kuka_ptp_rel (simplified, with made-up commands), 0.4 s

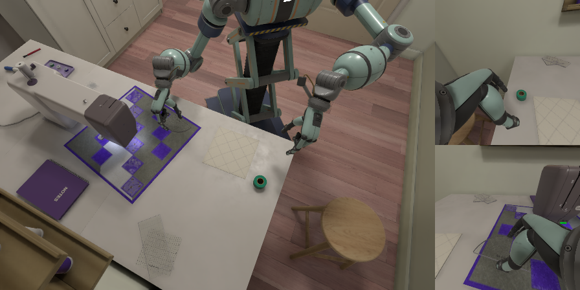R joints -15 19 54 133 39 -86 40, 350 -516 60, 43 29 -85, 57 -82 0, 40, tips 15 8 124, 15 82 125, 6 44 64, -10 42 56. L joints 84 11 -84 86 57 -56 78, 590 -155 151, -9 -45 -89, -97 22 -1, 45, tips 15 -5 124, 15 -87 125, 6 -44 74, -10 -40 66. Torso joints 304. Camera 867 -471 794, -45 12 -89, 26 96 0

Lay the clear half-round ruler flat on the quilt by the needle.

R: PTP_REL {A1 -2.73, A2 -0.93, A3 9.13, A4 -4.58, A5 0.03, A6 2.57, A7 -1.49}
R: GRIP(24.3)
